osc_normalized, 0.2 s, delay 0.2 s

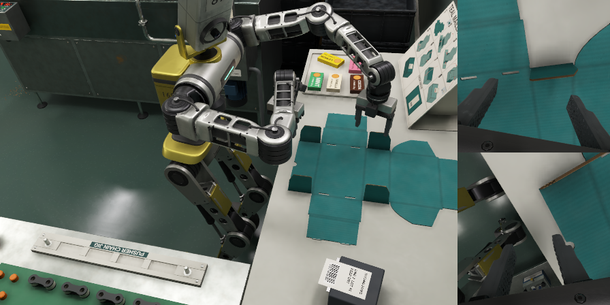R 289 15 86, 0 -1 -100, 98 -18 1, 45. L 556 86 102, 0 0 -100, 97 -25 0, 85. Base. Camera 604 -1016 1072, -33 63 -70, 92 36 -11

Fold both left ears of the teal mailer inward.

[-0.001, 0.072, -0.025, -0.009, -0.006, 0.067, 0.18, 0.036, 0.010, -0.002, -0.002, 0.001, 0.102, -0.54, 0.000, 0.000, 0.000]
